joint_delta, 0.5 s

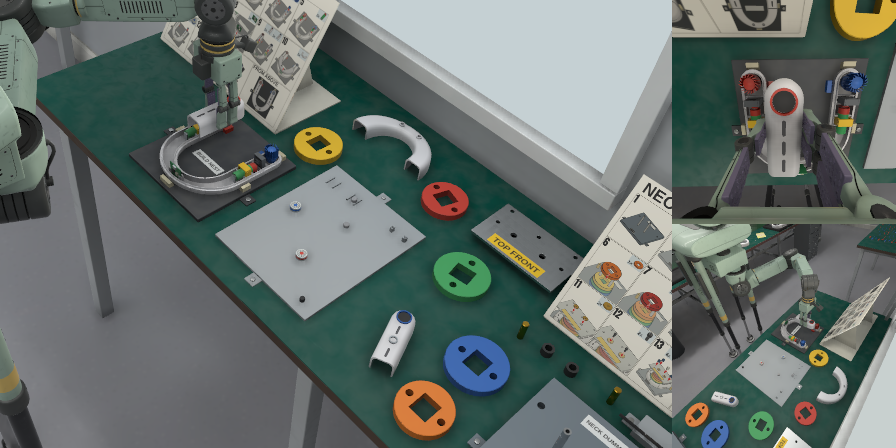R joints -68 102 78 109 74 97 -46, 670 92 93, 0 -1 -100, 5 -100 1, 41. Torso joints 587. Base. Camera -10 -937 1093, 49 48 -73, 77 -63 10

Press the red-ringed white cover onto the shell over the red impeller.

R468484523466530498566490 B500500500
